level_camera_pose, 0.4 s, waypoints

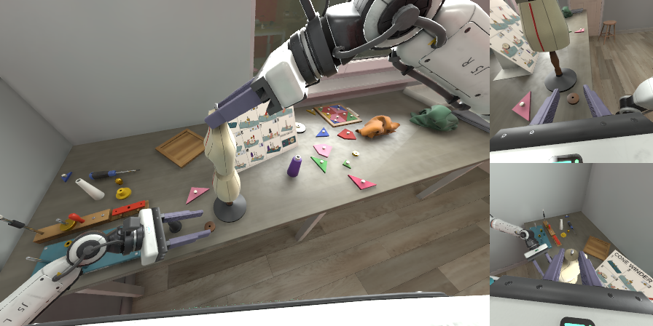R -52 176 280, -76 62 22, 29 1 96, 35. L -135 514 196, 75 53 40, 47 0 -89, 60. Base. Camera 1352, 0 75 66, 100 0 0
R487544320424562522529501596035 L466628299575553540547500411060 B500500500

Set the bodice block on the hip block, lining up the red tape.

R486546320424562522529501596026
